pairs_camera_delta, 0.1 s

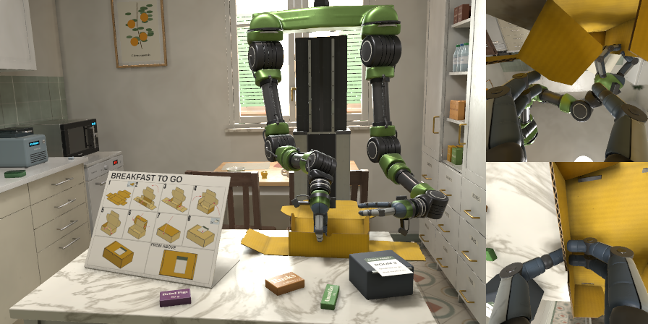R 228 236 1275, 1 100 5, 22 -5 97, 0, tips 0 -8 128, 12 8 130, -12 8 129. L 388 158 1377, -97 8 22, -22 2 -98, 78, tips 0 48 145, 12 -47 147, -12 -47 146. Base. Camera 1381, -4 -98 -18

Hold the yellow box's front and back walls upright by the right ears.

R: position x=+0 y=+1 z=+0 rotation rx=-0.3 ry=+0.1 rz=+0.0 grip=+1 thumb thumb_x=+0 thumb_y=+12 thumb_z=-7 index index_x=+0 index_y=-12 index_z=-6 middle middle_x=+0 middle_y=-15 middle_z=-13 | L: position x=+0 y=+6 z=-3 rotation rx=-0.3 ry=-0.5 rz=-0.1 grip=+1 thumb thumb_x=+0 thumb_y=+0 thumb_z=+0 index index_x=+0 index_y=+0 index_z=+0 | base forward=+0 left=+0 turn_left=+0.0
